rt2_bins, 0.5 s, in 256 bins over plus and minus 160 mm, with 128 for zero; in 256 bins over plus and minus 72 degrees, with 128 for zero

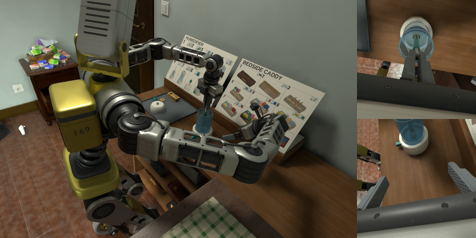R 507 -165 147, -12 72 -69, 99 16 0, 110. L 478 10 185, 0 0 -100, 14 -99 0, 7. Base. Camera -99 -660 759, 43 67 -60, 87 -50 6

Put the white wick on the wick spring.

0 128 128 128 128 128 128 1 128 128 116 128 128 128 245 128 128 128
